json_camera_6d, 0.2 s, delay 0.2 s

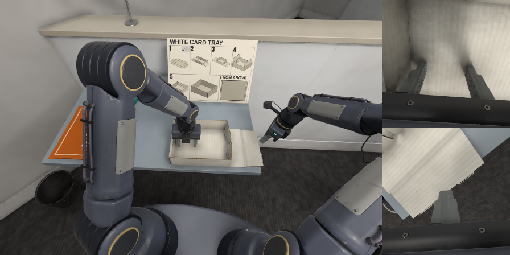R 306 53 760, -28 57 78, 59 -53 60, 0. L -19 73 785, 0 59 81, 100 3 -2, 60. Base. Camera 694, 0 -59 -81
{"right": {"position": [0.306, 0.053, 0.760], "rotation": [-0.756, -0.628, 0.188, 0.593, -0.534, 0.602], "gripper": 0.000}, "left": {"position": [-0.019, 0.073, 0.785], "rotation": [0.039, -0.807, 0.589, 0.999, 0.031, -0.023], "gripper": 0.060}, "base": [0.000, 0.000, 0.000]}

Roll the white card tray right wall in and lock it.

{"right": {"position": [0.321, 0.057, 0.758], "rotation": [-0.571, -0.775, 0.270, 0.731, -0.330, 0.598], "gripper": 0.000}, "left": {"position": [-0.018, 0.076, 0.791], "rotation": [0.040, -0.807, 0.589, 0.999, 0.031, -0.025], "gripper": 0.060}, "base": [0.000, 0.000, 0.000]}
